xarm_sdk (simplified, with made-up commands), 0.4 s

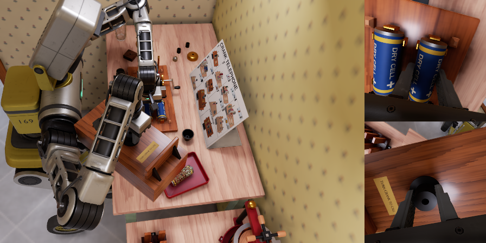R 262 -243 1055, 0 1 -100, -70 71 1, 32. L 335 37 783, 0 0 -100, -100 -1 0, 35. Base. Camera 260 -723 1844, 17 54 -83, 98 -15 10
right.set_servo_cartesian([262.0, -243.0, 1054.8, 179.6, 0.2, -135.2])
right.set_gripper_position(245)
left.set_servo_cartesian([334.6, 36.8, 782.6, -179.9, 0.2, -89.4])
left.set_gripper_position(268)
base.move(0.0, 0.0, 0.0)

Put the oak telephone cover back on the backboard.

right.set_servo_cartesian([262.2, -242.8, 1058.1, 179.7, 0.2, -135.2])
right.set_gripper_position(3)
left.set_servo_cartesian([334.5, 37.4, 763.9, -180.0, 0.2, -89.5])
left.set_gripper_position(0)
base.move(0.0, -0.1, 0.0)
